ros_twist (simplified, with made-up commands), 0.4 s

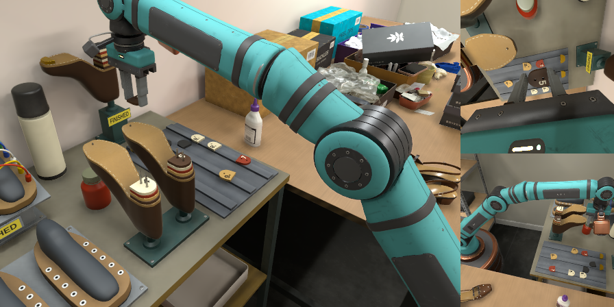R 963 -266 232, 0 0 -100, 95 -30 0, 39. Base. Camera 489 389 622, 27 -77 -57, -93 -35 3

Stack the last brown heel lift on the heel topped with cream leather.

twist: {linear: {x: -0.138, y: 0.207, z: 0.105}, angular: {x: 0.00, y: 0.00, z: 0.02}}
gripper: {position: 0.031}
cmd_vel: {linear: {x: 0.000, y: 0.000}, angular: {z: 0.000}}
